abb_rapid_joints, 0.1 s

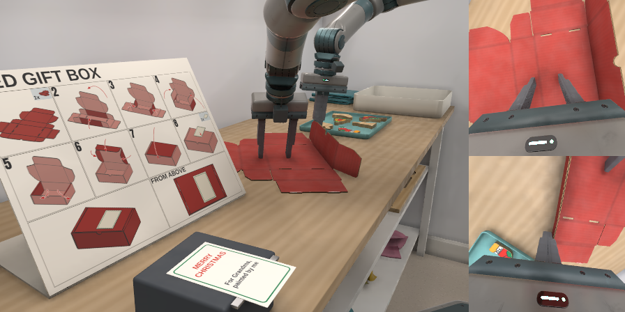R joints 85 34 -113 106 74 -63 -38, 565 -159 34, 7 4 -100, 90 43 8, 0. L joints 78 31 -108 97 73 -45 8, 622 66 18, 17 -34 -92, -90 -43 0, 60. Torso joints 717. Base. Camera 299 1039 315, 39 -87 -29, -91 -41 0
T_ROB_R: MoveAbsJ [84.6,34.3,-113.3,106.1,73.8,-63.3,-38.5], vmax, fine, tool0;
T_ROB_R: g_MoveTo 0.0;
T_ROB_L: MoveAbsJ [78.3,31.0,-108.3,96.8,72.9,-45.2,7.6], vmax, fine, tool0;
T_ROB_L: g_MoveTo 59.8;
Set_torso [716.9];
Set_base [0.0,0.0,0.0];

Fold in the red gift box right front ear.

T_ROB_R: MoveAbsJ [84.5,31.1,-112.2,102.6,75.5,-63.8,-39.3], vmax, fine, tool0;
T_ROB_R: g_MoveTo 40.0;
T_ROB_L: MoveAbsJ [77.4,30.5,-108.6,95.8,72.5,-44.6,7.1], vmax, fine, tool0;
T_ROB_L: g_MoveTo 60.1;
Set_torso [716.0];
